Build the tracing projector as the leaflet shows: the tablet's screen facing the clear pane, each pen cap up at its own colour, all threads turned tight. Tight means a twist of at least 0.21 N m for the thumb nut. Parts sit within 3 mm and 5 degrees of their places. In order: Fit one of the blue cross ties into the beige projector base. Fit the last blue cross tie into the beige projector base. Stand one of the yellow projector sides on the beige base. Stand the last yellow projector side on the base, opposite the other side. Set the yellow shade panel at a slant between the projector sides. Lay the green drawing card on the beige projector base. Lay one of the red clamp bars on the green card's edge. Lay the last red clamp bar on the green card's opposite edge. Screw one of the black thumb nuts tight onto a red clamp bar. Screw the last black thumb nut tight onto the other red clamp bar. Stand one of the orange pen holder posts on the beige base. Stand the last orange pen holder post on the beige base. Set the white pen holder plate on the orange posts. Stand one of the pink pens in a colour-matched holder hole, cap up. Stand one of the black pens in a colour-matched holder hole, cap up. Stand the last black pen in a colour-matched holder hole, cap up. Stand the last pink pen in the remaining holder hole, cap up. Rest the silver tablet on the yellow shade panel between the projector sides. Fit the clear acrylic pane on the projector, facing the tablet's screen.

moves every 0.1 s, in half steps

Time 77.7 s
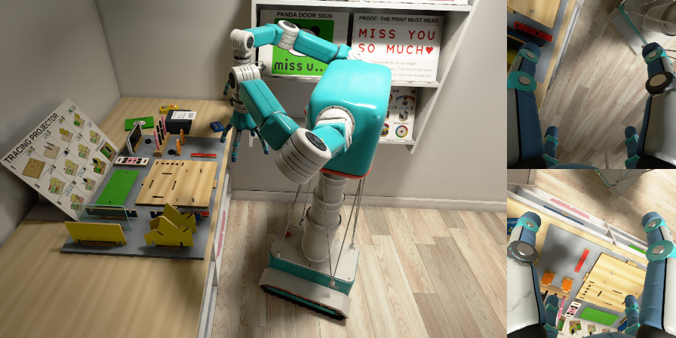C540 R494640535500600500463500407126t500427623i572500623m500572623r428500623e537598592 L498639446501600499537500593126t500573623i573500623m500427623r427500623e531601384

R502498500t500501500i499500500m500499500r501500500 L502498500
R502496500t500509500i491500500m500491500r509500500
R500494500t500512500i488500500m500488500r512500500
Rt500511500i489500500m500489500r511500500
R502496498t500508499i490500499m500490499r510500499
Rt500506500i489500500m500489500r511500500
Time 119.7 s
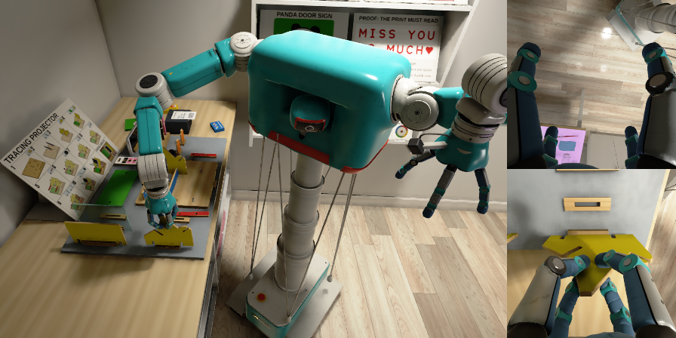C540 R440682405500600498568499426009t500489624i514500623m500512624r487500623e428610475 L593600357501600501422500562126t500573623i573500623m500427623r427500623e662561372

Rt500499500i496500500m500500499r503500500
Ri495500500r500500499
Rt500503499i499500500m500497499r503500499
Rt500513493i487500492m500484492r516500491
Rt500521487i476500482m500473482r527500482
Rt500525482i469500474m500467473r533500473
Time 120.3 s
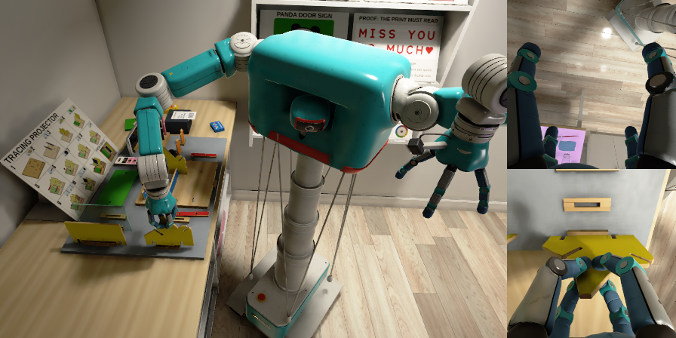C540 R440682405500600498568499426005t500491623i510500622m500510622r490500623e428610475 L593600357501600501422500562126t500573623i573500623m500427623r427500623e662561372

Rt500523483i471500476m500469475r531500475
R500494500
R500474500
R500454504t500522484
R500452518
R500456536
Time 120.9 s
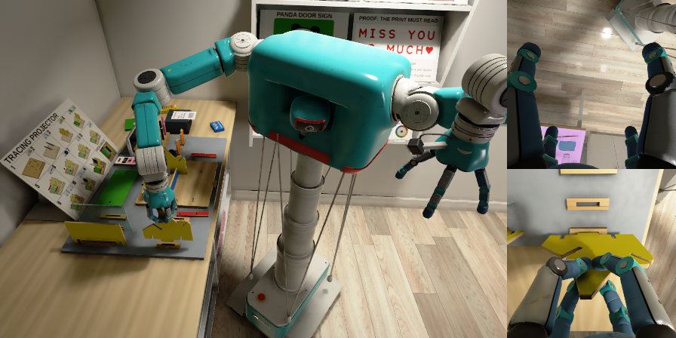C540 R440675406500600498568499426004t500492622i510500622m500510622r490500622e426607477 L593600357501600501422500562126t500573623i573500623m500427623r427500623e662561372

R494452566
R489450591e466456585
R481454607502500500500
R474462612
R466476613502500498500
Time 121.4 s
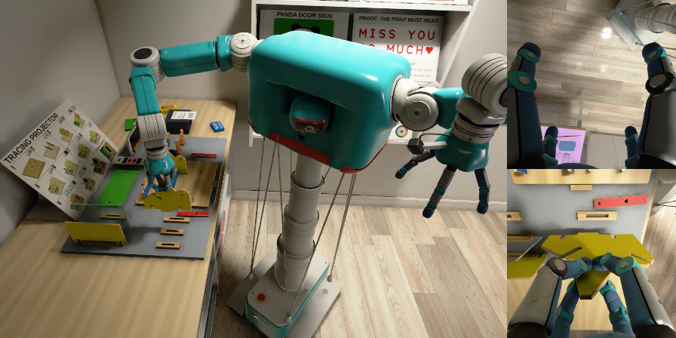C540 R436664430499600499568499426004t500492622i510500622m500510622r490500622e419596500 L593600357501600501422500562126t500573623i573500623m500427623r427500623e662561372

R459490610502500498500
R447506604
R440520596502500500500
R447528570
R456530545
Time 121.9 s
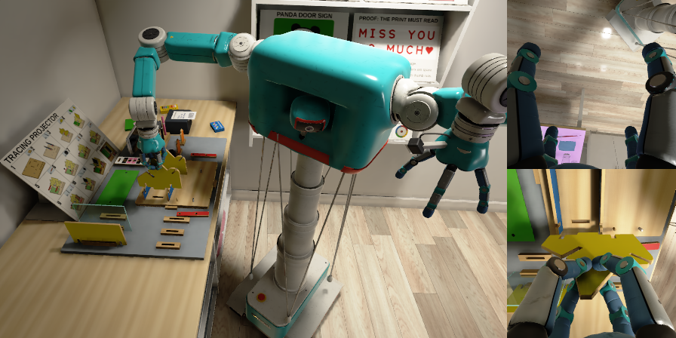C540 R422667455500600500568500426004t500492622i510500622m500510622r490500622e420589524 L593600358501600501422500562126t500573623i573500623m500427623r427500623e662561372

R475518523
hold
R500498500
hold
hold
R500502498
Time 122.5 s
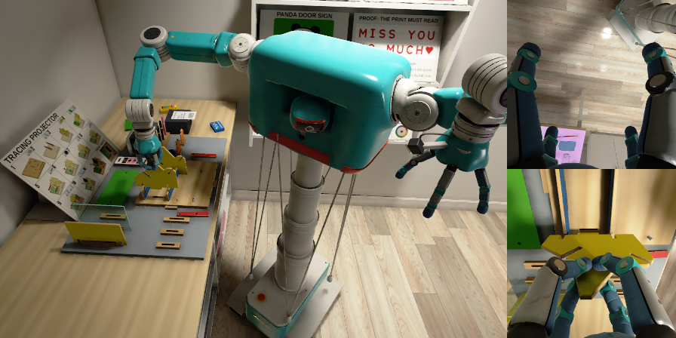C540 R419670458500600500568500426004t500492622i510500622m500510622r490500622e420590526 L593600357501600501422500562126t500573623i573500623m500427623r427500623e662561372

R500506496498500500500
R502508496496500500500
R500508498
R500508500
R502508502
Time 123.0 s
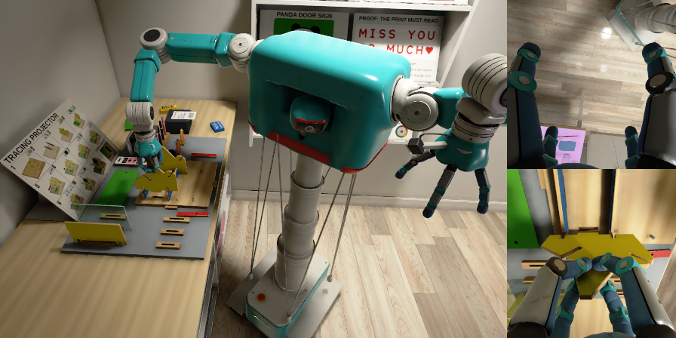C540 R419672457500600498568499426004t500492622i510500622m500510622r490500622e420591525 L593600357501600501422500562126t500573623i573500623m500427623r427500623e662561372

R502508502
R502510500
R500510500
R500508500
R502508500
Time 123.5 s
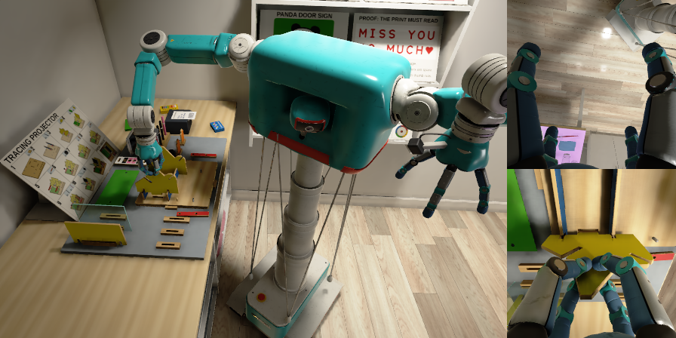C540 R419675457500600498568498426004t500492622i510500622m500510622r490500622e420593525 L593600357501600501422500562126t500573623i573500623m500427623r427500623e662561372

R502508502
R500510502
R500510502
R502510500
R502508500
